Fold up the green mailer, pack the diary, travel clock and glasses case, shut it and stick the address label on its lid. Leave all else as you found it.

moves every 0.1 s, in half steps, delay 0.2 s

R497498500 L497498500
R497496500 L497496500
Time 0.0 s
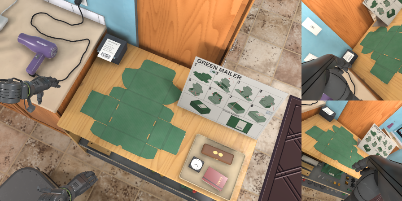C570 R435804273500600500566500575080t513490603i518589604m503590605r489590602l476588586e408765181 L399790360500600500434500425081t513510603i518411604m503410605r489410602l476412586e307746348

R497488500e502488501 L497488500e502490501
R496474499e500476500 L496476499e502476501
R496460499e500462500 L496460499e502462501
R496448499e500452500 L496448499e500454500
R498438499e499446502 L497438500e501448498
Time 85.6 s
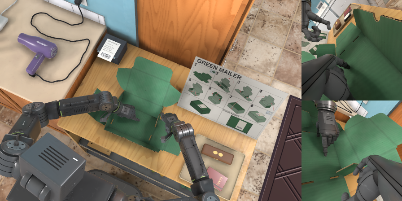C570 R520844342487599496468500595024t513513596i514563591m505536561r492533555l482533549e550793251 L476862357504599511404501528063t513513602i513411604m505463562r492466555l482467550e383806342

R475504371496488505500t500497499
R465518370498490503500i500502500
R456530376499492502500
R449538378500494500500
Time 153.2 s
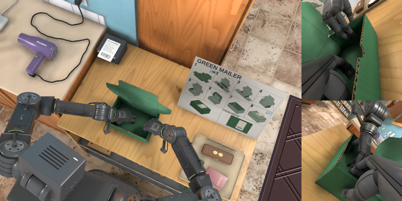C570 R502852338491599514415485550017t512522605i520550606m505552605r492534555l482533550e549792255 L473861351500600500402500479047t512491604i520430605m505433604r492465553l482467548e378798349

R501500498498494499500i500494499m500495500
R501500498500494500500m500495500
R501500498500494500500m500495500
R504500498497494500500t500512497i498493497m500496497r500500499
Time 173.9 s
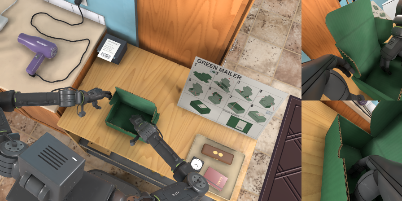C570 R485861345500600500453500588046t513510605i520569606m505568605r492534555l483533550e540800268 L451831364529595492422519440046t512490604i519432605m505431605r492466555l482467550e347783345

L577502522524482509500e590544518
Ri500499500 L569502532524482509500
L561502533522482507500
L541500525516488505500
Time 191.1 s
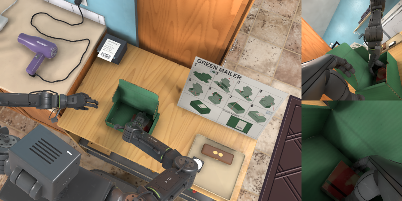C570 R489861349500600500543500590068t512498605i520579605m506579605r491536547l482535543e531788281 L436826358557582505418557493047t512490605i520432605m506431606r492466555l482467550e335759339

R501500498t500496499i500504500m500509500r500500501l500500501
Rt501494498i500504500m500510500r500499503l500499503
Rt501494498i500505500m500509500r501497504l501498504
R501500498t501497499m500506500r500499505l501499504
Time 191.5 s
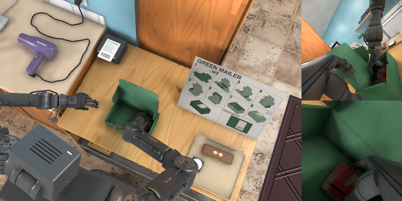C570 R489861349500600500543500590076t512495605i520583605m506584605r491536547l482535543e531788281 L436826358557582505418557493047t512490605i520432605m506431606r492466555l482467550e335759339

Rt500499500l500500503
Rm499501500r500500502l500500502
Rr500500502
Rm499499500l500500501
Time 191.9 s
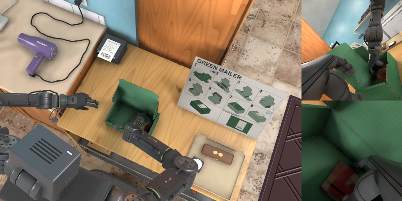C570 R489861350500600500543500590080t513491604i520587605m506591605r491534553l482533548e531788281 L436826358557582505418557493047t512490605i520432605m506431606r492466555l482467550e335759339

Rm500498500r500500502l500500501
Rm500497500
R501488498m500497500
R501458498m500497500
R501428498
R500408497e529464508
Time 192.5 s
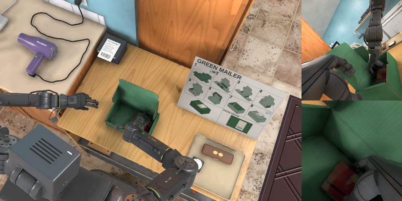C570 R489861350500600500543500590080t512491604i520587605m505589605r492534555l482533550e531788281 L436826358557582505418557493047t512490605i520432605m506431606r492466555l482467550e335759339

R500416497
R500444497
R501474498
hold
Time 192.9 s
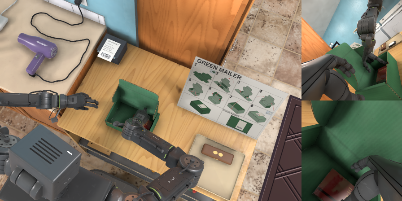C570 R489848350500600500543500590080t512491604i520587605m505587605r492534555l482533550e535783281 L436826358557582505418557493047t512490605i520432605m506431606r492466555l482467550e335759339

hold
hold
R496472469500496500500t500504500i500496500m500495500
R492450435500490500500
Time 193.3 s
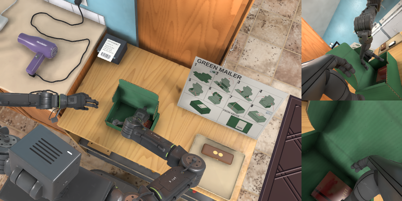C570 R489845350500600500543500590080t512491604i520587605m505587605r492534555l482533550e536782281 L436826358557582505418557493047t512490605i520432605m506431606r492466555l482467550e335759339

R490446403500482500500t500505501i500496500
R495464387500476500500t500509502i500497501m500496501e551478438
R527482391498484499500t500501500i500499500m500499500e557470425
R566492407498496499500e562460412
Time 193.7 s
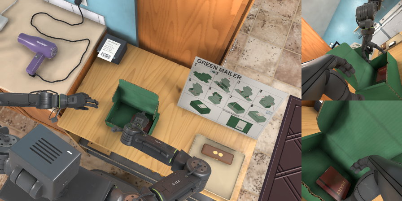C570 R488838339500600500537500593073t513496605i520582605m505582605r492534555l482533550e540780277 L436826358557582505418557493047t512490605i520432605m506431606r492466555l482467550e335759339

R599496423497506500500t500497499i500501499e561452400
R613500434499510502500e556444397
R618500441500512500500
R619502446500512500500
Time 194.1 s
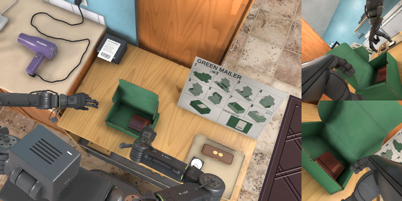C570 R498837324500600500534500594072t513497604i520581605m505582605r492534555l482533550e550774263 L436826358557582505418557493047t512490605i520432605m506431606r492466555l482467550e335759339

R621502447500512500500
R621502450500512500500
R622502452500514500500
R622504452498514499500
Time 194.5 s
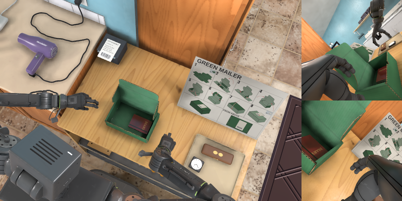C570 R519837315500600500540500591072t513497604i520582605m505582605r492534555l482533550e557764245 L436826358557582505418557493047t512490605i520432605m506431606r492466555l482467550e335759339

R618514451498512499500
R612528451500510500500
R607544452500510500500
R597552454501508498500
